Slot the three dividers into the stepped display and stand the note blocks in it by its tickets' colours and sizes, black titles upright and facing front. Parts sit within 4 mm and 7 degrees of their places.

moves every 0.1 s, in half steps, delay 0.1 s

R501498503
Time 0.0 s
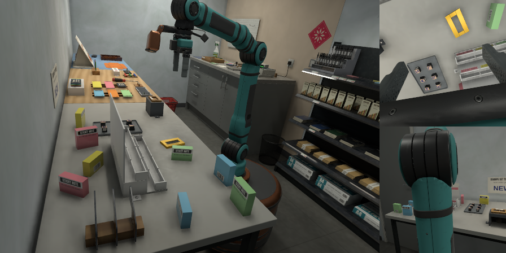C523 R493544487500600500532500405110

E496510
E485535
E470568
E458596
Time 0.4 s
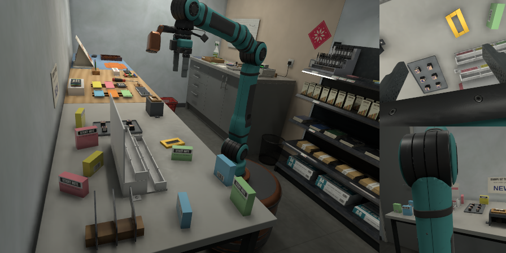C523 R493544487500600500532500405110

E452608
E456600
E468572
hold
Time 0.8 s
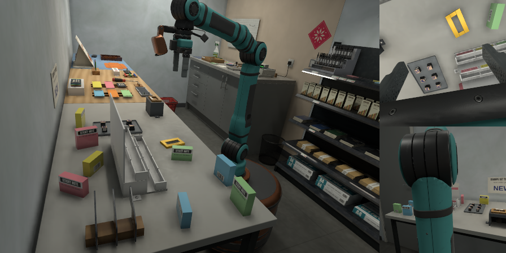C523 R493544487500600500532500405110

hold
hold
hold
hold
hold
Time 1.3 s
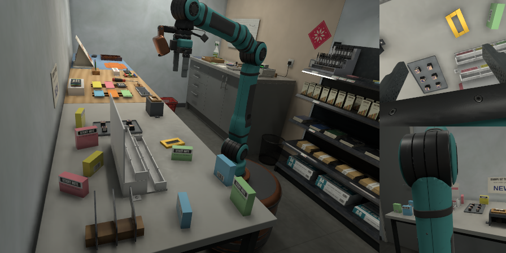C523 R493544487500600500532500405110

hold
B500502500
B500509500
B500518500
B500527500
B500535500
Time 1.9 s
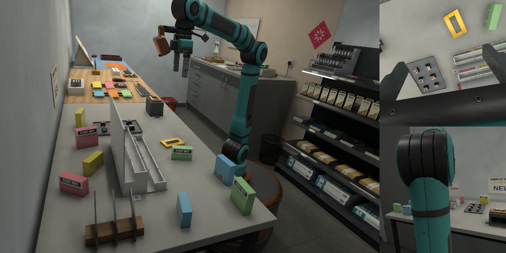C523 R494544485500600500532500405110

B500543500
B500550500
B500557500
B500562500
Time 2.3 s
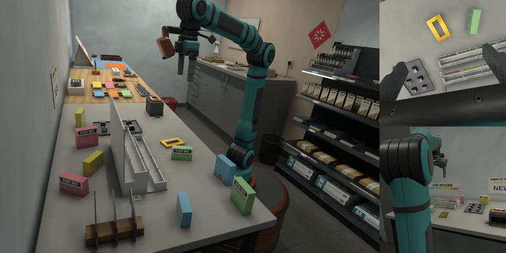C523 R500544468500600500532500405110

B500566500
B500569500
B500571500
B500572500
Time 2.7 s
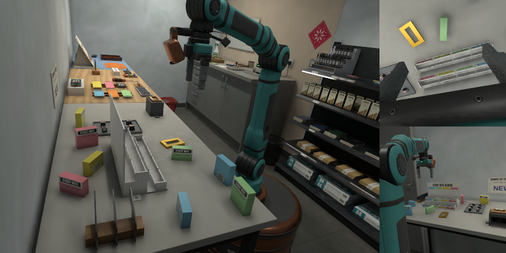C523 R508544442500600500532500405110

B500572500
B500570500
B500567500
B500564500
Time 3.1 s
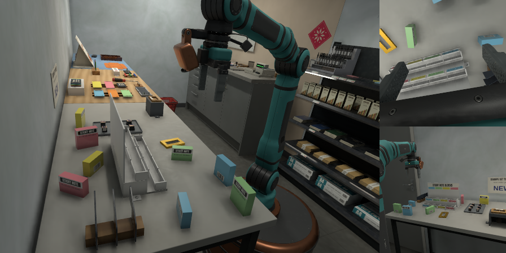C523 R518544413500600500532500405110

B500559500
B500553500
B500546500
B500539500
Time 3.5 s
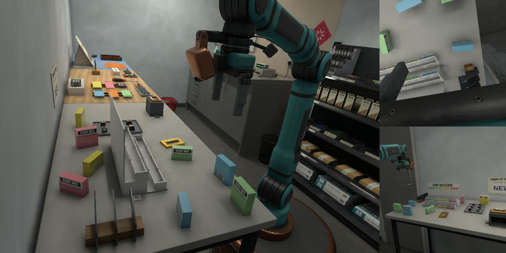C523 R527544389500600500532500405110

B500531500
B500522500
B500513500
hold
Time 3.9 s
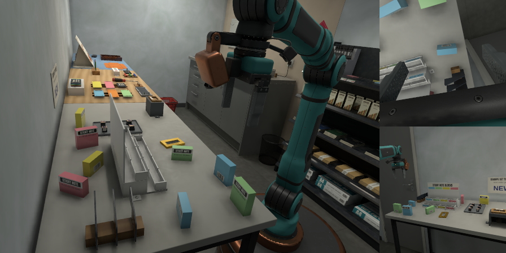C523 R531544376500600500532500405110

hold
hold
hold
R485510493498510506460
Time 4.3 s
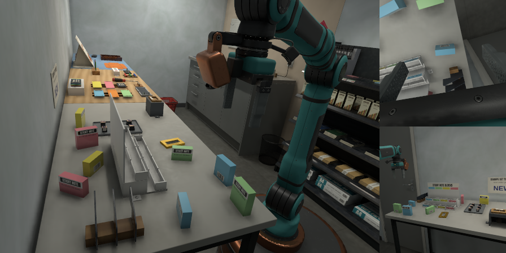C523 R531544375500600500532500405110

R467522485496520511460
R449538475496530520460
R440548469495534524460
R436554467496538526460
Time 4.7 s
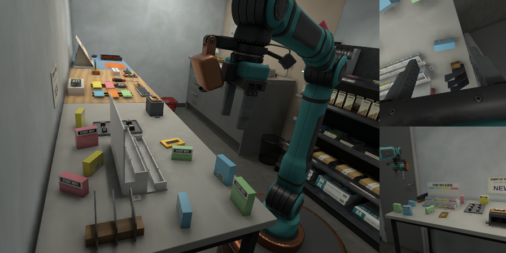C523 R526547372494600499523500403068

R434554468498538526475
R435556471499540526500
R437556471501540528500
R438556473502540528500
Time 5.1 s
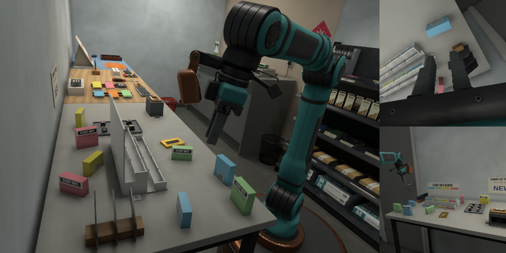C523 R515557366479598501499500400021

R440556474504538528500
R442554476504538526500
R444554476505538525500
R447550479509540525500
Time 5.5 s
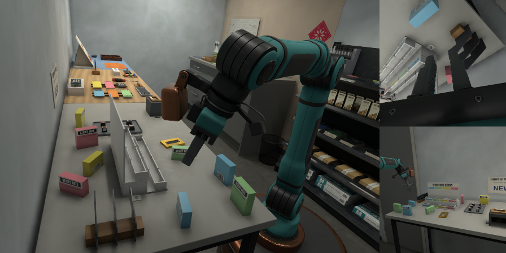C523 R503568361464593510475500403021

R449548479510540524500
R451544481512540523500
R455542484513538523500
R457540485515538524500
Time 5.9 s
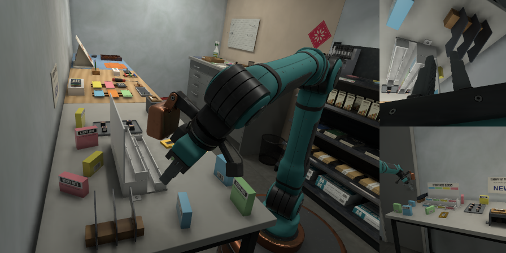C523 R494577357455586525452500413021

R463538486517538523500
R465532486517540520500
R468530490518540519500
R471528492519540518500
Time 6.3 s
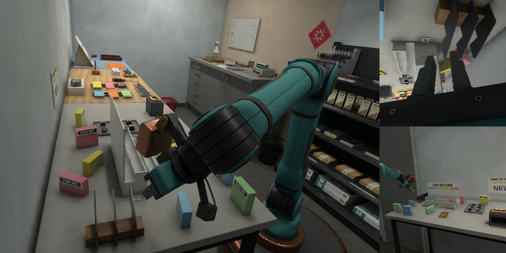C523 R487585354453576544432500427021

R474524495520540516500
R480520496521540515500
R484516498522538514500
R490510501521536511500
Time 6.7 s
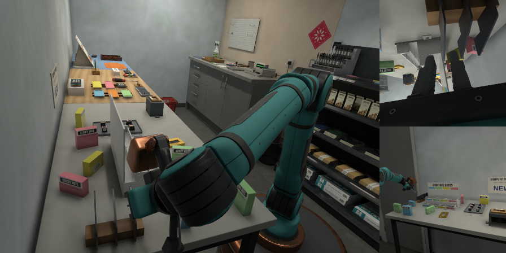C523 R482590352459565563416500446021

R496506502518530508500
R498500504513520506500
hold
hold
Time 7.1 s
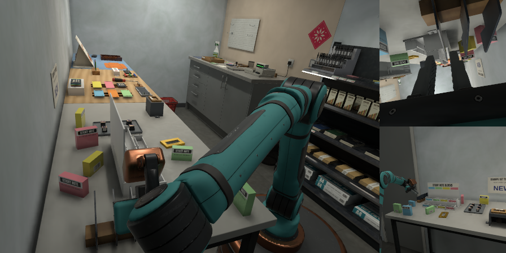C523 R480592352468555577407499462021

hold
hold
R501498503
R502496505
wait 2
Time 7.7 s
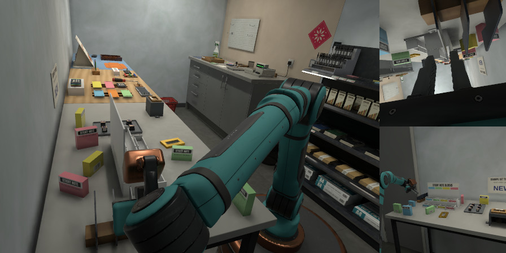C523 R480591352469554578407499464021

hold
hold
R496516509
R494534515
R489544522501500498500
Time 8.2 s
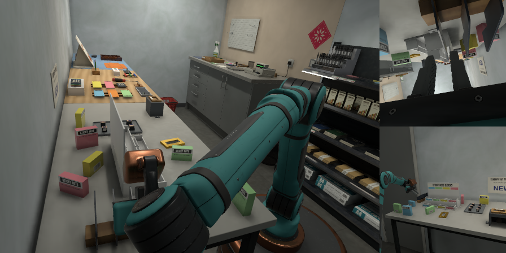C523 R480593353469554578407499463021

R491538524
R491534529
R492528527
R494520521
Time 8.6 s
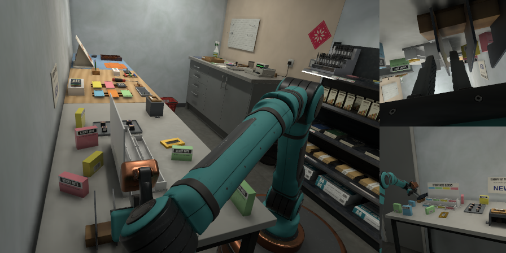C523 R478600357469554578407500464021

hold
R500502506
hold
R501498503500500500478
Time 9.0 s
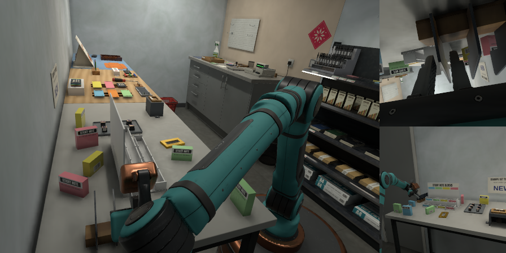C523 R477603359469554578407500463021

hold
hold
hold
hold
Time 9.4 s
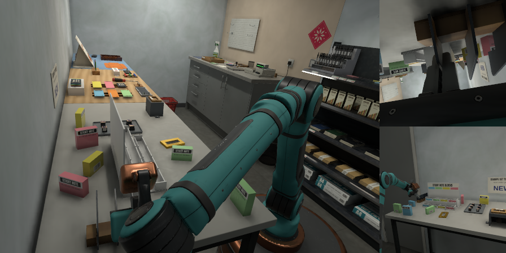C523 R477603359469554578407500464002

hold
hold
hold
hold
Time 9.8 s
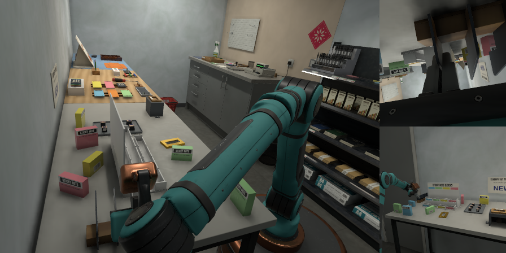C523 R477603359469554578407500464002

hold
R501476503
R500458504
R502444507499488502500
R504448512499476502500
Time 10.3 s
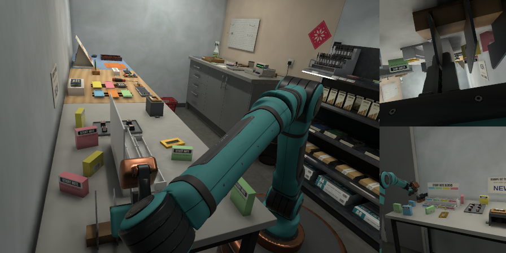C523 R477599359469554578407500463002

R509454521500464500500
R515460534500460500500
R521466545500456500500
R527470555497456501500
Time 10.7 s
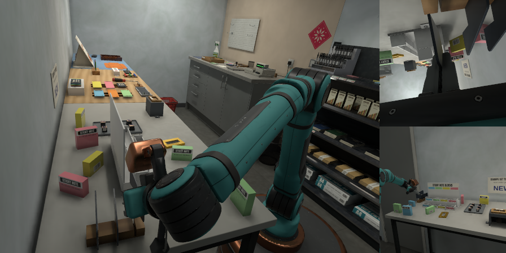C523 R478591363454554570417501445002

R532474562497454500500
R532476568497456500500
R530478573500456500500
R528480575500456500500
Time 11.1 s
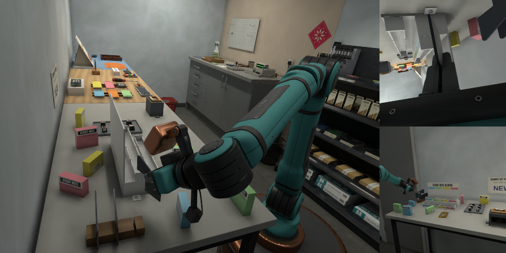C523 R483587373436554554435500424002

R524482575500456500500
R521484576500456500500
R511486573500456500500
R503490568500456500500
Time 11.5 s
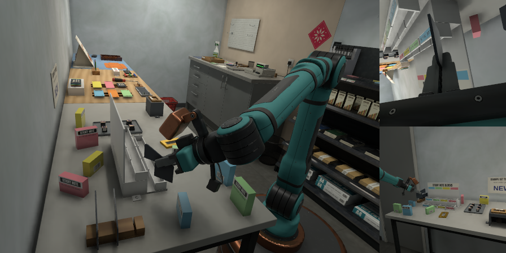C523 R487584386424554536458500409002

R493494566497456499500
R488500563498456501500
R483504559498454501500
R480510555500454500500
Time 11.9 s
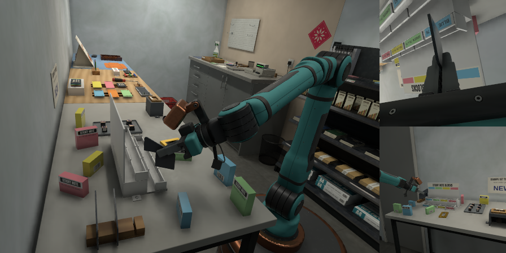C523 R486584398417554513484500401002

R478514551500456500500
R476520547500456500500
R477522540498460500500
R477522532498462500500
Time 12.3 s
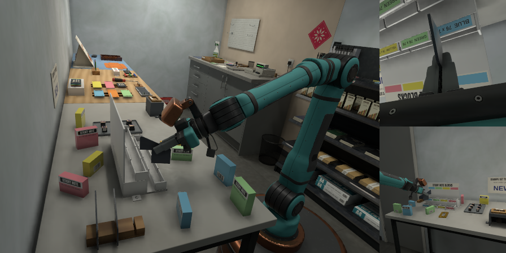C523 R482588407417555490512500401002

R480522523500468500500
R482518517500474502500
R485518510499480502500
R486516506499484502500
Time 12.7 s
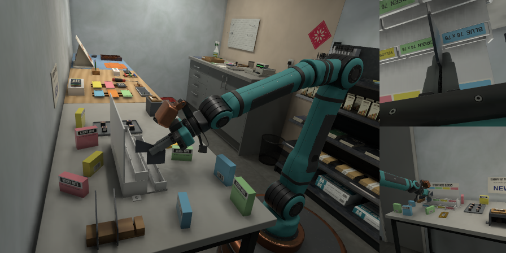C523 R478592411420555474531500405002

R487516502500486500500
R490514498500488500500
R494510498
hold
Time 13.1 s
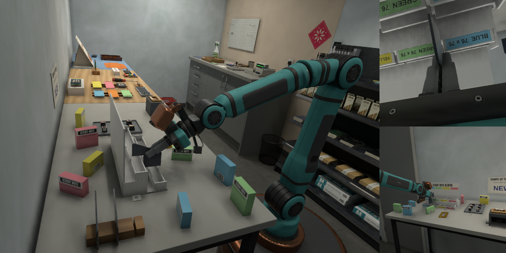C523 R475595411423555468538499408002

hold
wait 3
R503496499
hold
R503496499
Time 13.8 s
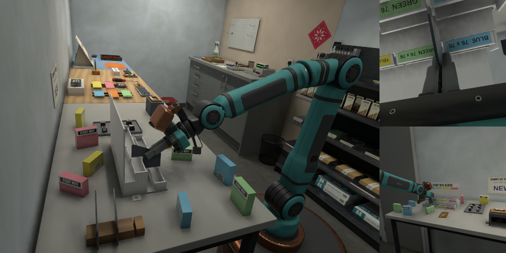C523 R475595411423554467539499408002

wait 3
R500502500
R500506500
R500510500
R502510501
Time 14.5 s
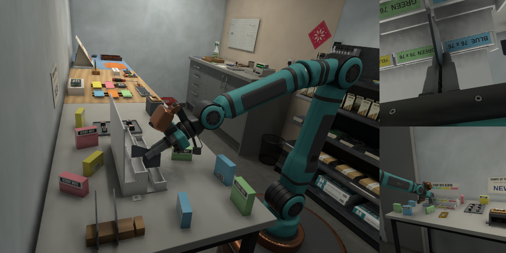C523 R475596410423554467539499408002

R502510501
R500510500
R500512500
R500512500
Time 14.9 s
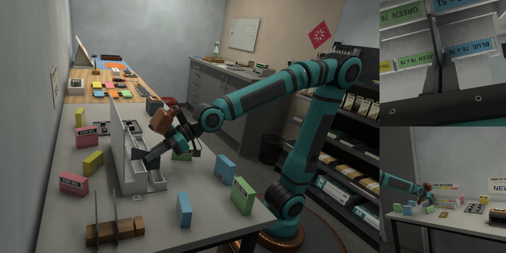C523 R475598410423554467539499408002

R500512500
R500512500
R500512500
R500510500
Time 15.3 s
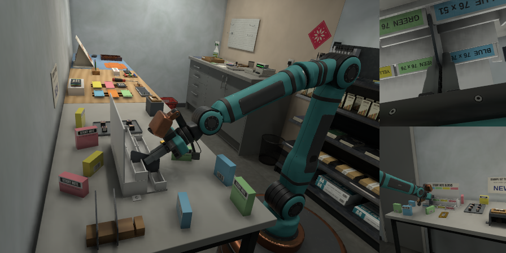C523 R474601410423554467539500408002

hold
hold
hold
R502496501500500500514
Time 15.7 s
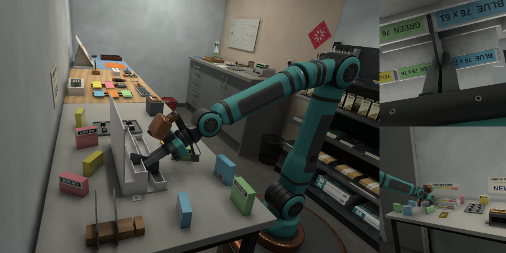C523 R474602410423554467539499408002

hold
hold
hold
hold
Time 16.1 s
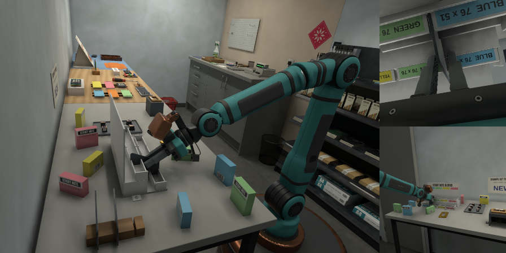C523 R474602410423555467539499408016

hold
hold
hold
hold
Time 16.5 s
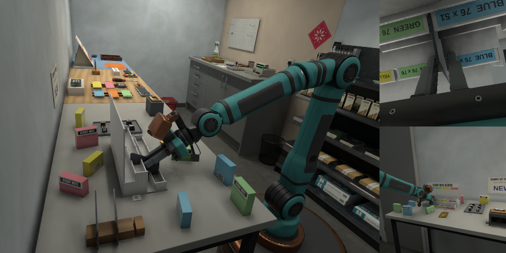C523 R474602410423555467539499408016

R511480505
R520462509
R522456509500504500500
R517464505500510500500
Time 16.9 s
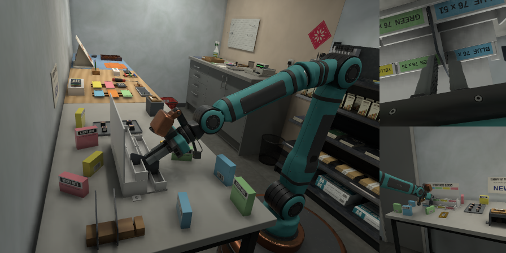C523 R476598411423555467539499408016

R509476499501514498500
R504482495500516500500
R501482492500520500500
R499482485500526500500
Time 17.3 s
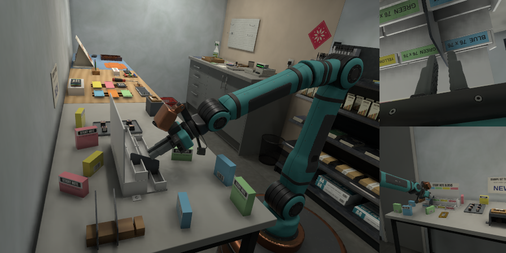C523 R478594411421555474531499405016

R496480474501534498500
R491480464500540500500
R487478452500544500500
R488478444500546500506
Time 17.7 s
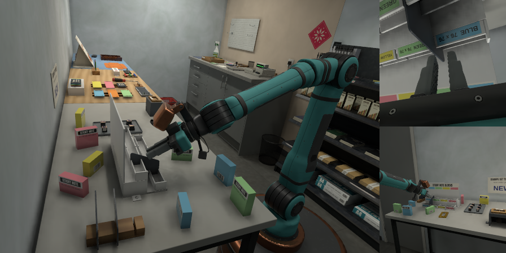C523 R476591406418556491511500401016

R489482433500548500500
R492486426500548500500
R494490418500548500500
R495492412500548498500
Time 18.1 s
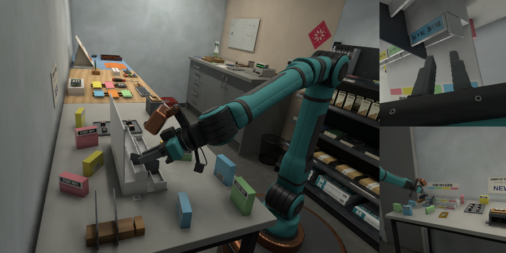C523 R474589394419556515482499402022

R495496407500548498500
R496498405499548498500
R497502405500546500500
R497506406500546500500
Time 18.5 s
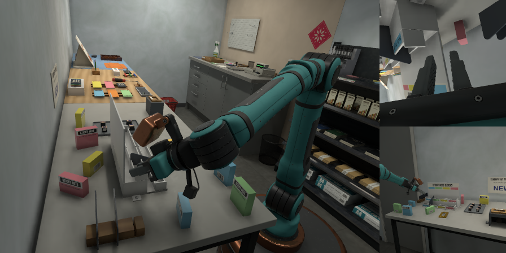C523 R473588377427557538454499411022

R493510412500546500500
R490512420499548498500
R489512430499548498500
R490514439499548499500
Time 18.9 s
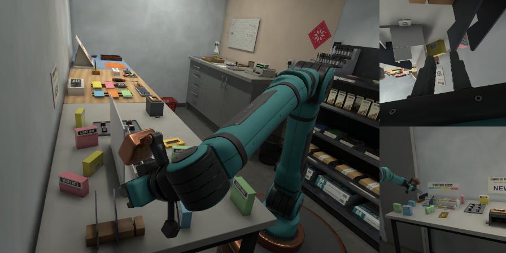C523 R472590361441558557430499428022

R490514449499548499500
R490514458498546499500
R495510472500542500500
R499506486500536500500
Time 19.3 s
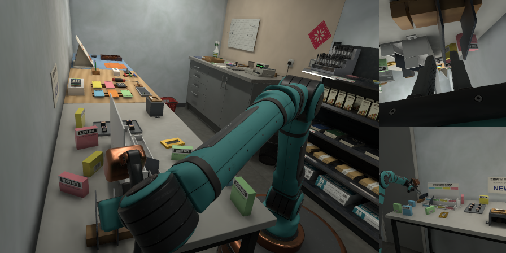C523 R470593351460559570413499451022

R502500496500524500500
R502498501
R501496503
hold
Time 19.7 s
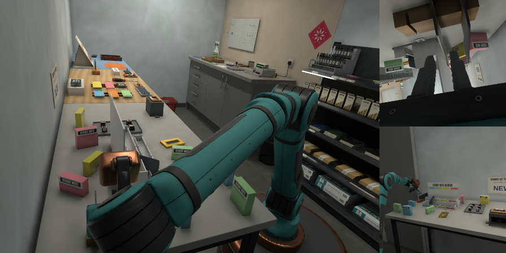C523 R470594350470559575407499464022

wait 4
R500496504
hold
hold
hold
R497512514
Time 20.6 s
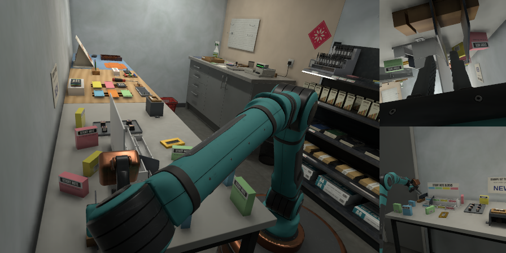C523 R470594350470559575407499464022

R492526525
R488532532
R492528527
R495516518
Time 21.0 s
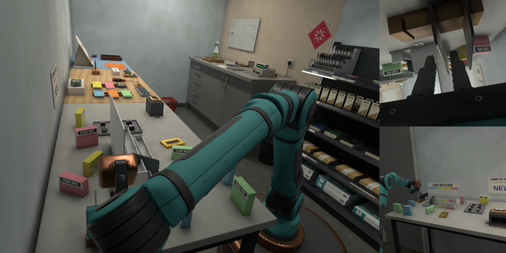C523 R468599354470559575407499464022

R498508510
R500500506
hold
R501496503500502500478
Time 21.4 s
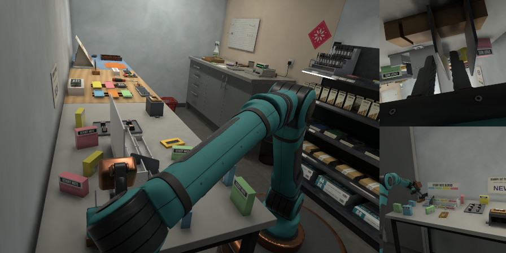C523 R468601355470559575407499464022

hold
hold
hold
hold
